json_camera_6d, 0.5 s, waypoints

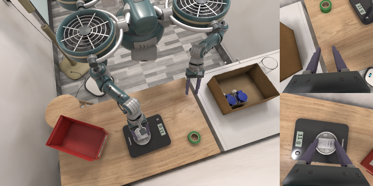R 11 212 765, 19 70 69, -93 35 -9, 57. L 282 -5 829, 6 81 58, -100 5 4, 40. Camera 838, -6 -38 -92
{"right": {"position": [0.011, 0.212, 0.765], "rotation": [0.304, 0.623, -0.721, -0.933, 0.349, -0.092], "gripper": 0.057}, "left": {"position": [0.282, -0.005, 0.829], "rotation": [-0.005, 0.577, -0.816, -0.998, 0.050, 0.041], "gripper": 0.040}}

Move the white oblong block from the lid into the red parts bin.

{"right": {"position": [0.009, 0.202, 0.742], "rotation": [0.304, 0.623, -0.721, -0.933, 0.349, -0.092], "gripper": 0.051}, "left": {"position": [0.281, -0.005, 0.829], "rotation": [-0.005, 0.577, -0.817, -0.998, 0.050, 0.041], "gripper": 0.040}}
